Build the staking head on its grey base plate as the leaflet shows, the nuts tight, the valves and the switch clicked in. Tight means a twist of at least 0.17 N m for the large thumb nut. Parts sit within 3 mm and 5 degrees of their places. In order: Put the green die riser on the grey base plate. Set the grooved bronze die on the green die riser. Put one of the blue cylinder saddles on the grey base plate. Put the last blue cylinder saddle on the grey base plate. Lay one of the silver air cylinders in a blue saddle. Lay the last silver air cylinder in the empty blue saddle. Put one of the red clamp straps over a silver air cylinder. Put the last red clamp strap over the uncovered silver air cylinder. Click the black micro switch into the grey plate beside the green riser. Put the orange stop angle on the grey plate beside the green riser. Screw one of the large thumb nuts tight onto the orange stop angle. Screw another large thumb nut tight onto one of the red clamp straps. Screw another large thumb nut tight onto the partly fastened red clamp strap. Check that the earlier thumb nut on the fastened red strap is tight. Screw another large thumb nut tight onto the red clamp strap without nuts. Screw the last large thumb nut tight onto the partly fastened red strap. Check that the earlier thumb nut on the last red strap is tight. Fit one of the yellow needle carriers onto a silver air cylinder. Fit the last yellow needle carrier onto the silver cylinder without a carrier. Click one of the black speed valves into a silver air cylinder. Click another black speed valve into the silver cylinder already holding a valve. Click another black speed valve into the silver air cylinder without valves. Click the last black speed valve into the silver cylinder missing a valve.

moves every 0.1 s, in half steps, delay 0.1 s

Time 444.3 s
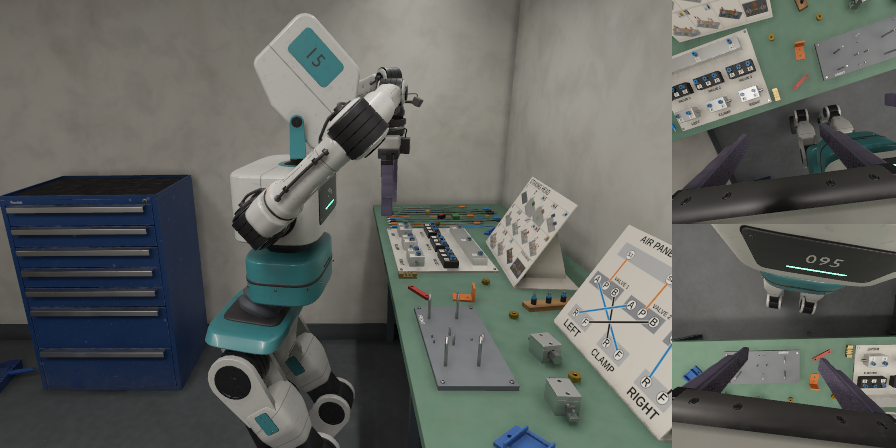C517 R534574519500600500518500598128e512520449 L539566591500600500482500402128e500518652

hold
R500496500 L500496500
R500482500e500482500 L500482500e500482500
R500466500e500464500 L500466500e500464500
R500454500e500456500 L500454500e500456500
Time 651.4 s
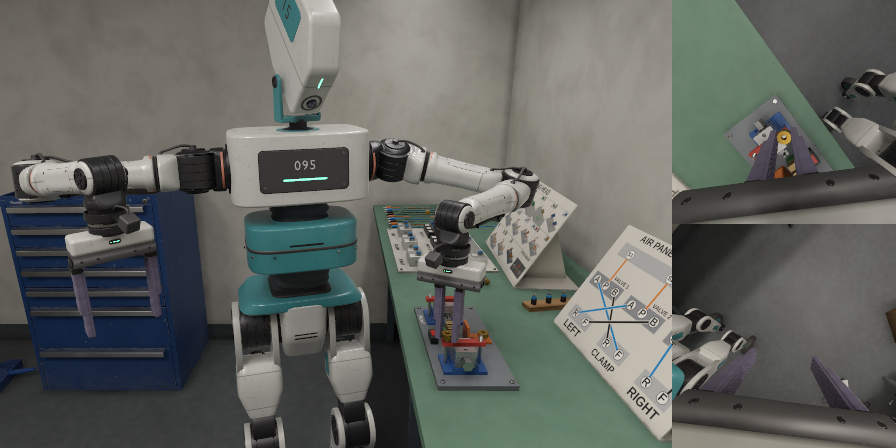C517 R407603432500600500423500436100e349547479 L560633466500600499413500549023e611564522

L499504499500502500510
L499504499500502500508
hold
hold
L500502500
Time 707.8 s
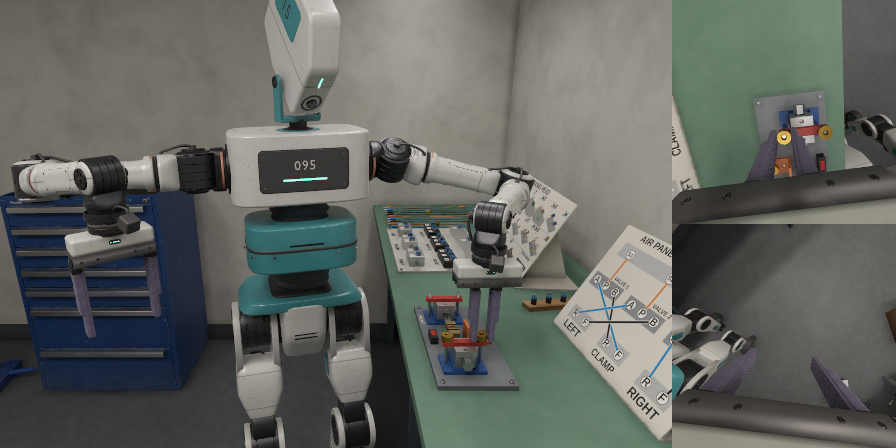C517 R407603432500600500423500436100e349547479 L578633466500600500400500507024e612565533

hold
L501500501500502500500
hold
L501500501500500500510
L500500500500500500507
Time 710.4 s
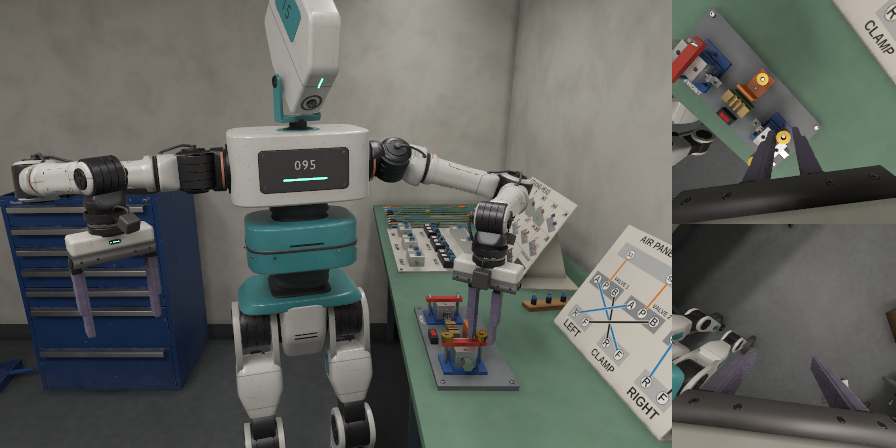C517 R407603432500600500423500436100e349547479 L578633466500600500587500451031e612568533

L500500500499388499500
L500500500500386500500
L500500500500386500500
L500500500500388500500
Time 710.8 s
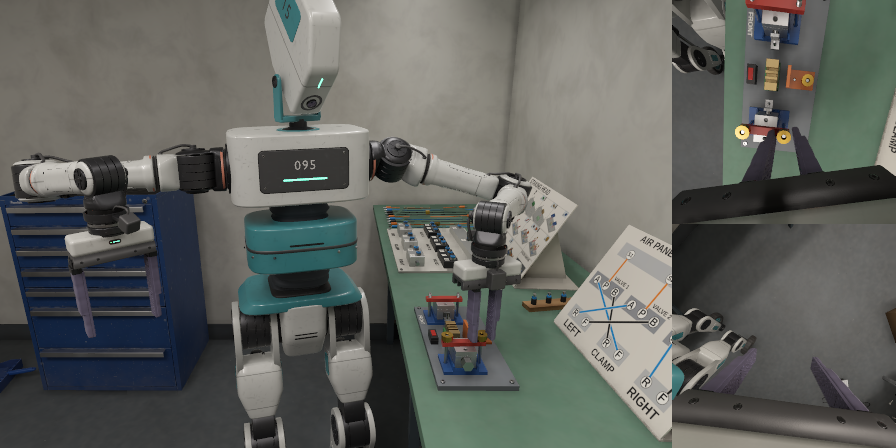C517 R407603432500600500423500436100e349547479 L578633466500600500594500535031e611569534

L500500500500388500500e500500500
L500500500500388500500
L500500500500388500500
L500500500500388500500
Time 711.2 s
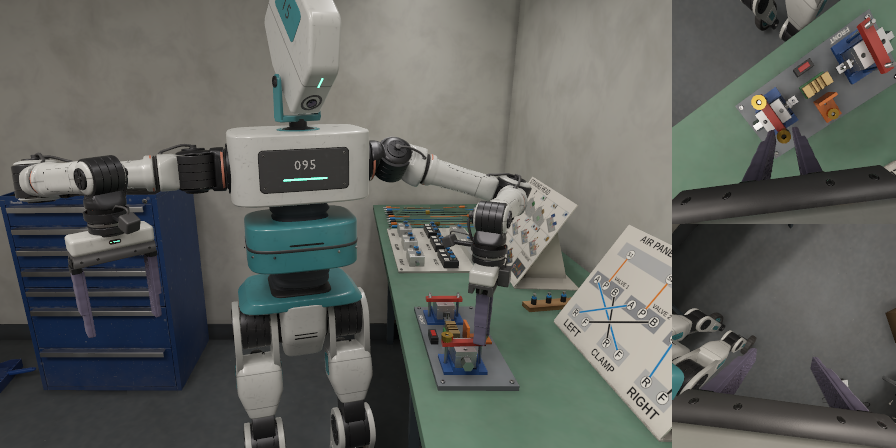C517 R407603432500600500423500436100e349547479 L578633466500600500536500593031e611570534

L500500500500386500500
L500500500500388500500
L500500500500400500500
L500500500500416500483
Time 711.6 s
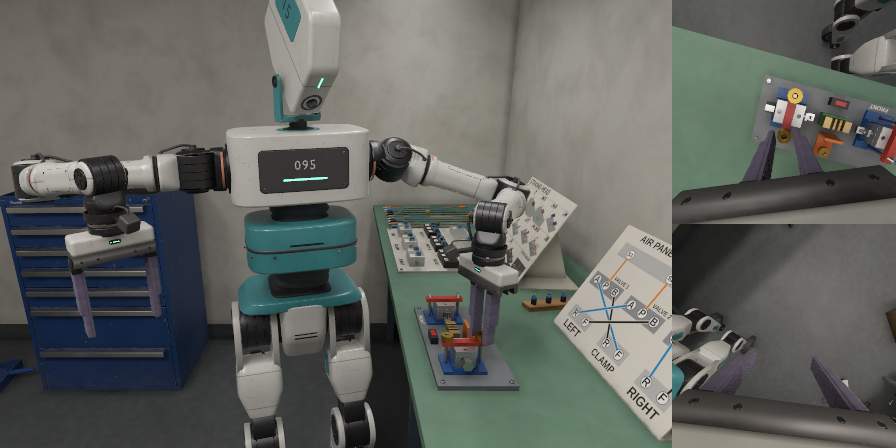C517 R407603432500600500423500436100e349547479 L578633466500600500454500589031e611572534

L500500500500450500500
hold
hold
L500500500500506500500
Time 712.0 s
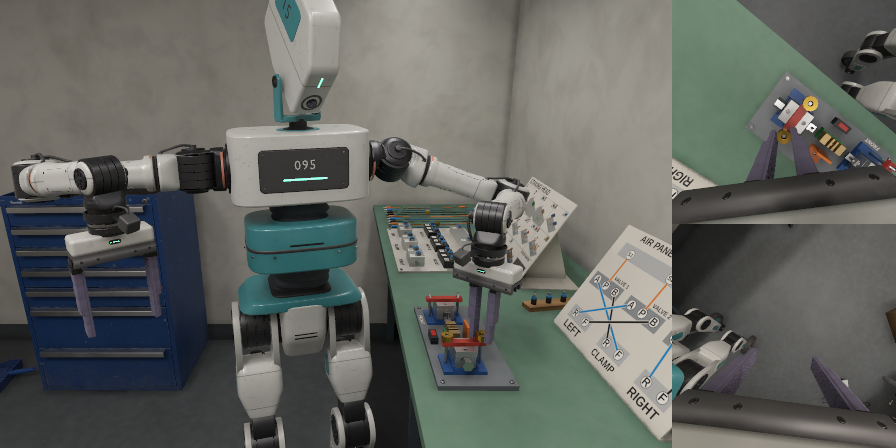C517 R407603432500600500423500436100e349547479 L578633466500600500429500571024e610573534

L500500500500536500500
L500500500500570500500
L500502500500594500500
L500502500500606500500
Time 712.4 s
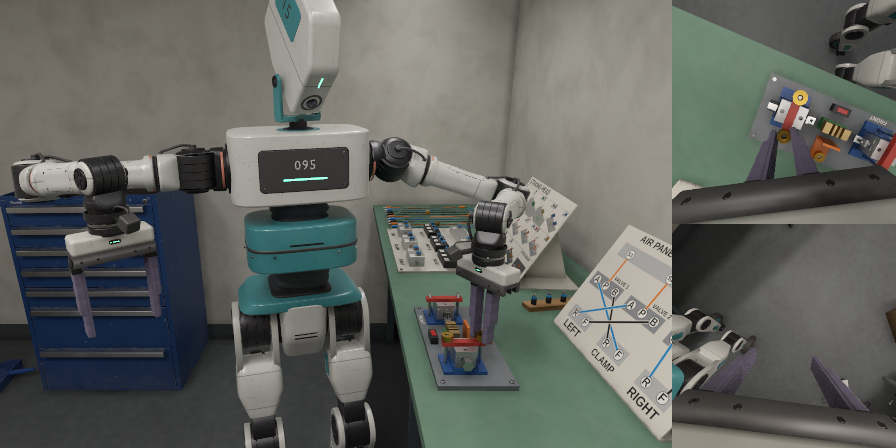C517 R407603432500600500423500436100e349547479 L578633466500600500459500591024e610572534

L500502500500612500500
L500502500500612500500
L500502500500612500500
L500502500500614500500
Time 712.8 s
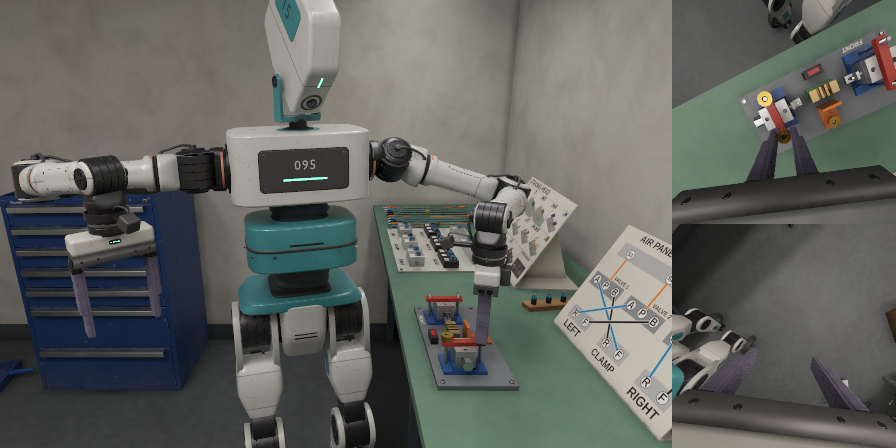C517 R407603432500600500423500436100e349547479 L578633466500600500541500591024e611571534

L500502500500614500500
L500502500500612500500
L500502500500612500500
L500502500500614500500
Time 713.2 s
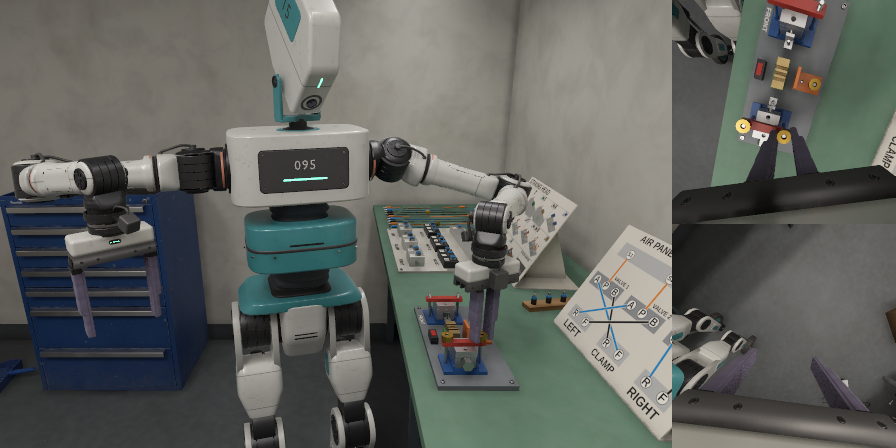C517 R407603432500600500423500436100e349547479 L578633466500600500596500529024e611570534

L500502500500614500500
L500502500500612500500
L500502500500612500500
L500502500500614500500
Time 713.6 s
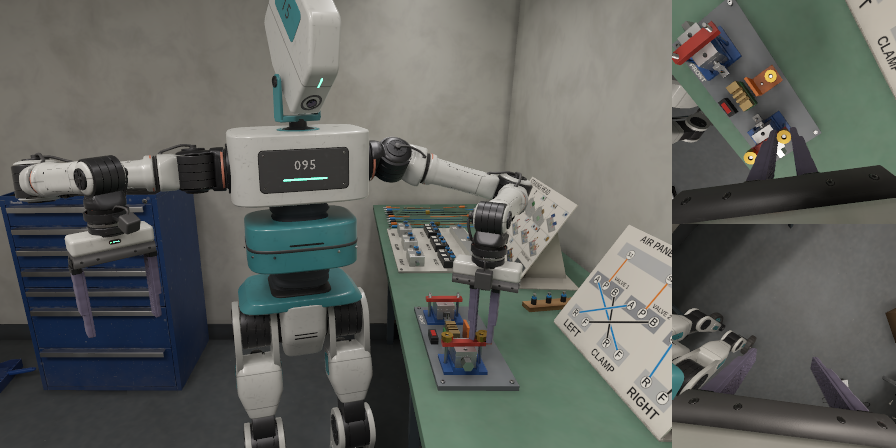C517 R407603432500600500423500436100e349547479 L578633466500600500584500446024e611569533

L500502500500614500500
L500502500500612500500e504488502
L500502500500612500500
L501502499500614500500
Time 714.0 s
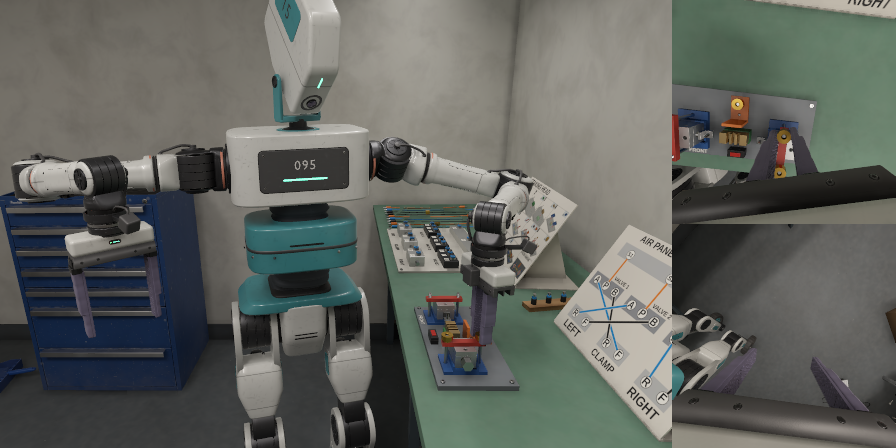C517 R407604432500600500423500436100e349547479 L578633466500600500514500401024e612567533

L501502499500614500500
L501502499500612500500
L501502499500612500500
L501502499500612500500
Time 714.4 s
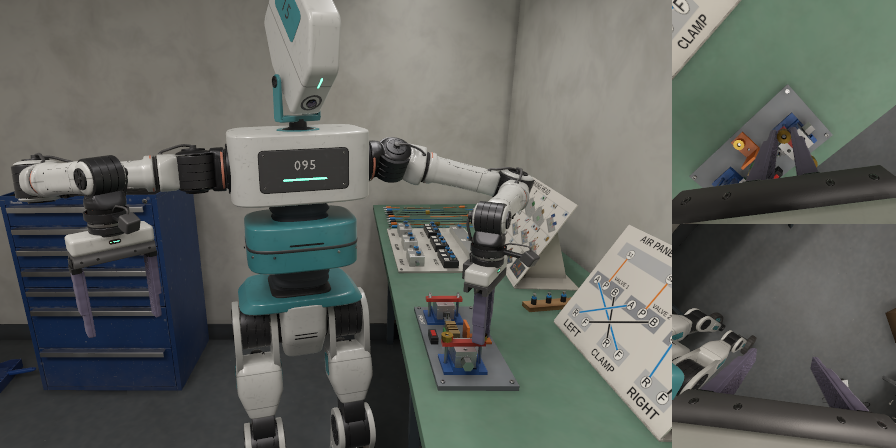C517 R407603432500600500423500436100e349547479 L578633466500600500434500425024e612566533

L501502499500612500500
L501502499500612500500
L501502499500602500500
L501502499500584500500
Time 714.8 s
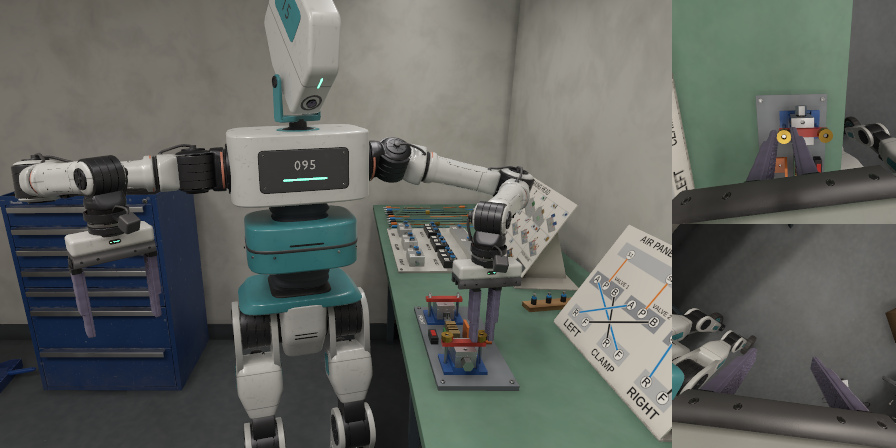C517 R407603432500600500423500436100e349547479 L578633466500600500400500499024e612565533

L501502499500550500500
hold
hold
hold
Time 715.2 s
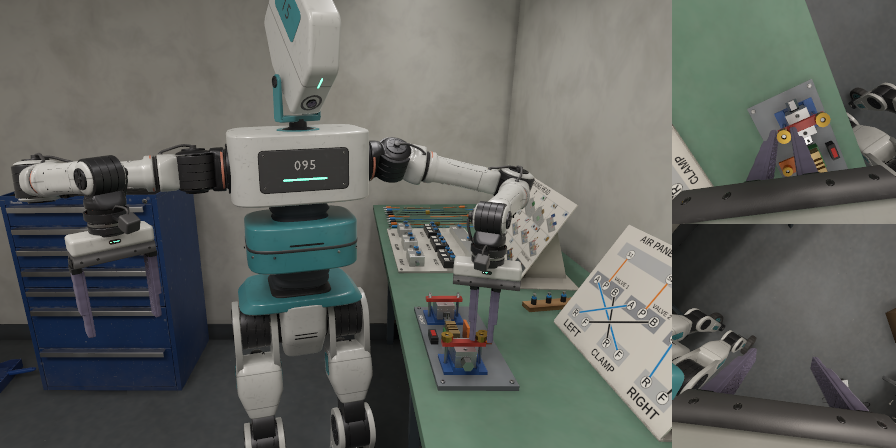C517 R407603432500600500423500436100e349547479 L578633466500600500404500529024e612565533

L500502500500500500510
L500502500500500500507
hold
hold
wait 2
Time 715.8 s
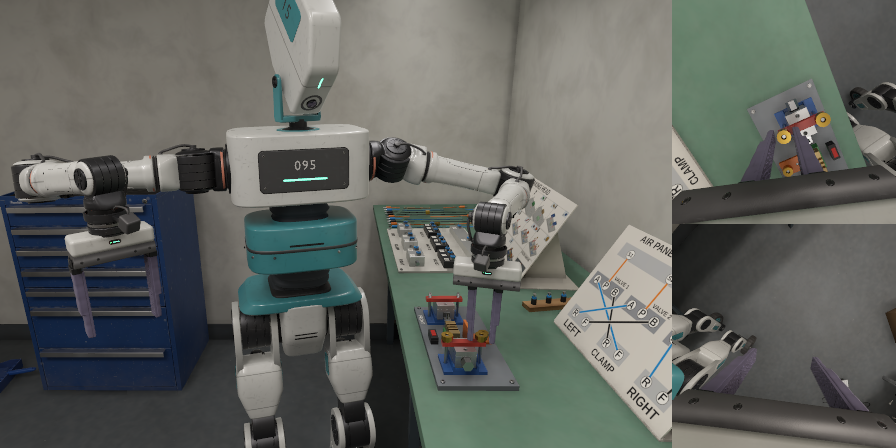C517 R407603432500600500423500436100e349547479 L578634466500600500404500530031e612565533

L500498497500482500500
L500500500500450500500
L500500500500422500500
L500500500500406500500
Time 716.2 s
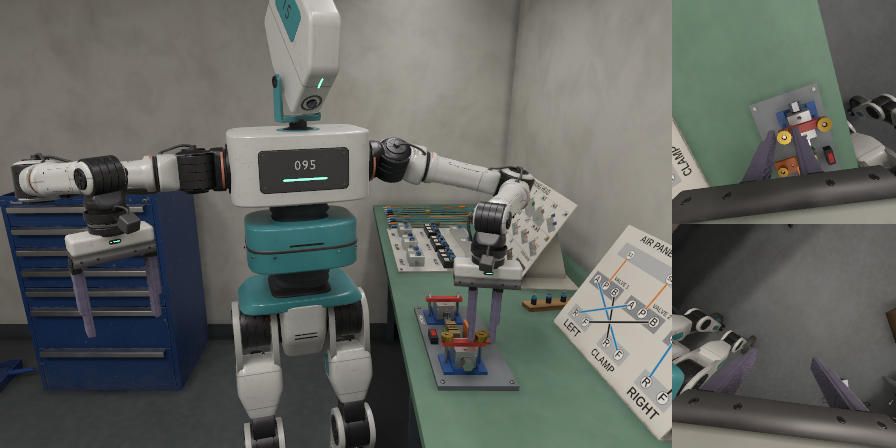C517 R407603432500600500423500436100e349547479 L578634466500600500401500512031e612565533

L500500500500398500500
L500500500500396500500
L500500500500396500500
L500500500500396500500
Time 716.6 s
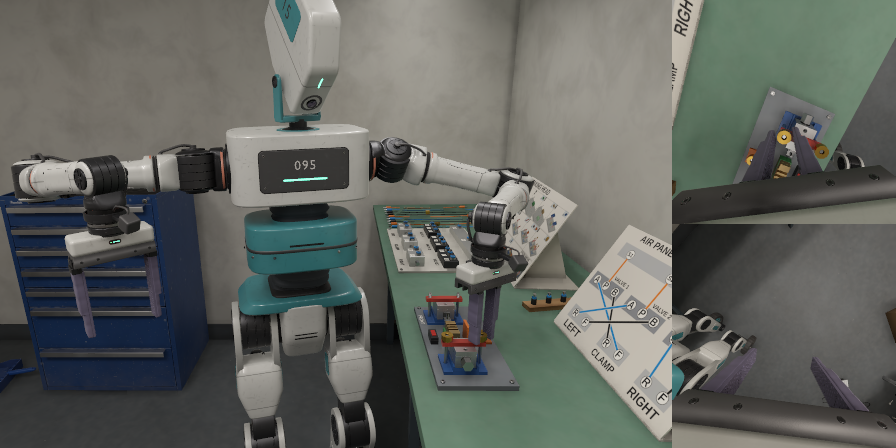C517 R407603432500600500423500436100e349547479 L578634466500600500419500441031e612566533

L500500500500396500500e501498501
L500500500500394500500
L500500500500394500500
L500500500500396500500
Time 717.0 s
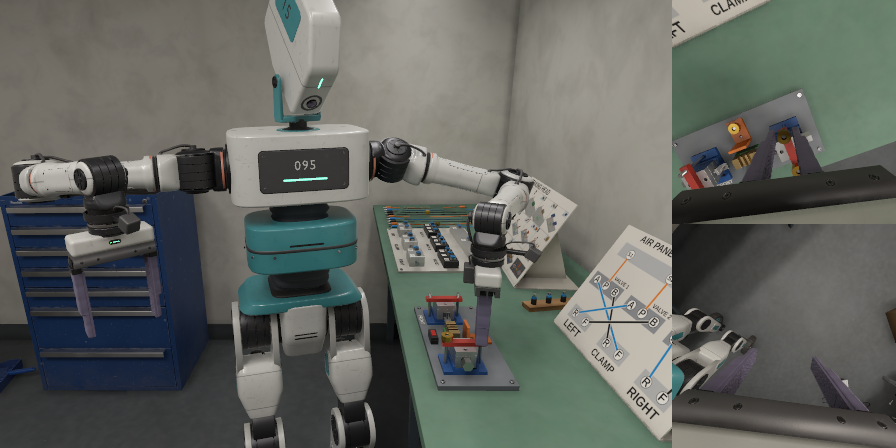C517 R407604432500600500423500436100e349547479 L578634466500600500485500401031e612567533

L500500500500396500500
L500500500500396500500
L500500500500396500500
L500500500499396499500
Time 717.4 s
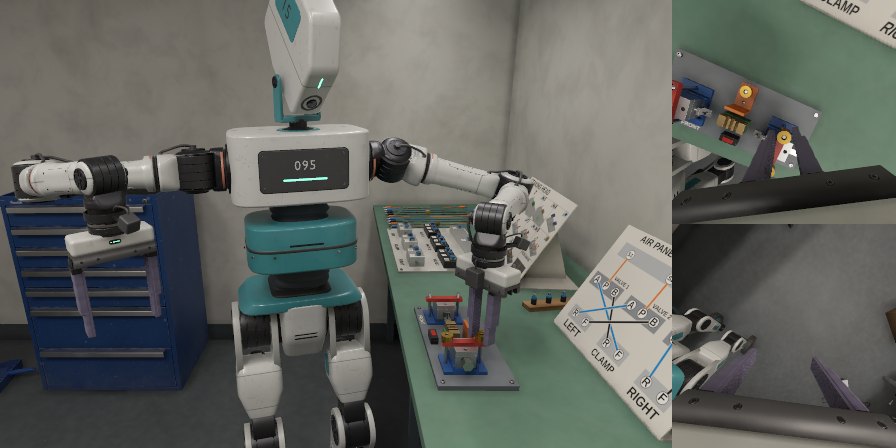C517 R407603432500600500423500436100e349547479 L578634466500600501560500420031e612568533

L500500500499402499500
L499500499500412500500
L500500500500436500483
L500500500500470500500
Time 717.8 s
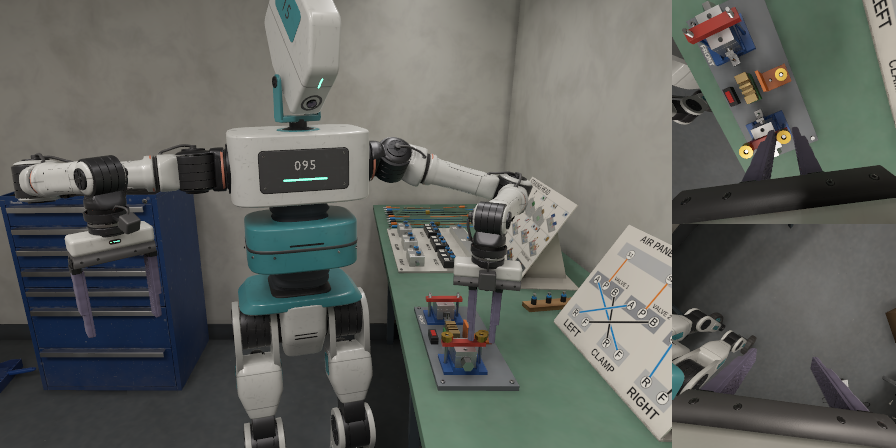C517 R407603432500600500423500436100e349547479 L578634466500600500598500482031e611569533

hold
L500500500
hold
hold
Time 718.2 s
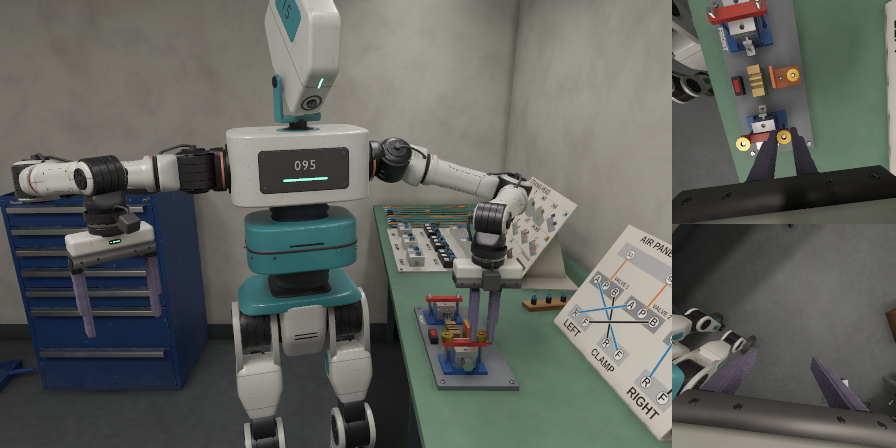C517 R407603432500600500423500436100e349547479 L578634466500600500600500495023e611569533

L500500500500518500500
L500500500500550500500
L500500500500578500500
L500500500500596500500
